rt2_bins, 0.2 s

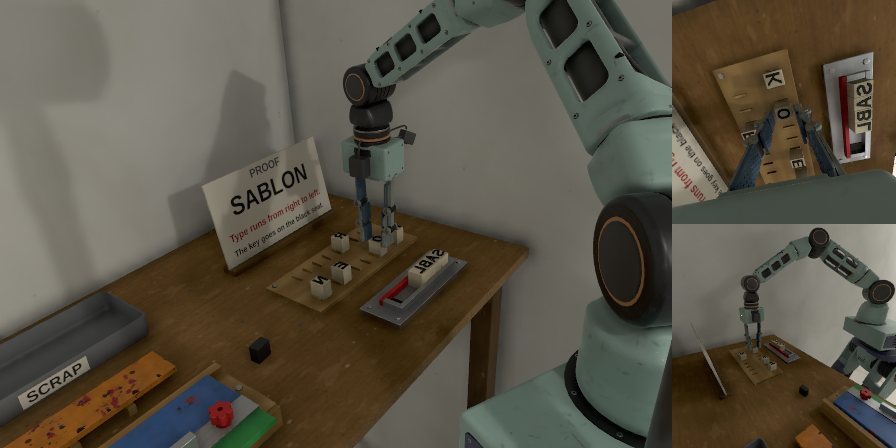R 617 -45 895, 0 0 -100, -91 -42 0, 36. Base. Camera -201 408 1400, 81 -37 -46, -45 -89 -7

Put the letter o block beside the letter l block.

0 128 128 123 128 128 128 189 128 128 128
